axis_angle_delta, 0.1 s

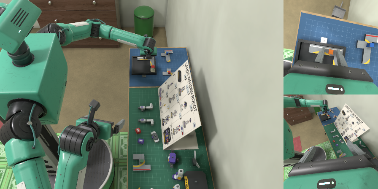R 371 -217 464, 27 70 -67, 96 -28 10, 110. L 566 550 31, 0 42 -91, 100 0 0, 40. Base. Camera 483 -647 1186, 2 60 -80, 100 -3 0

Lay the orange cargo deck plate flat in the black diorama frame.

right position: 0.0 0.0 0.0; rotation: 0.17 -0.99 -0.02 0.1
left position: 0.0 0.0 0.7; rotation: 0.30 -0.94 0.14 0.1
base: 0.0 0.0 0.0
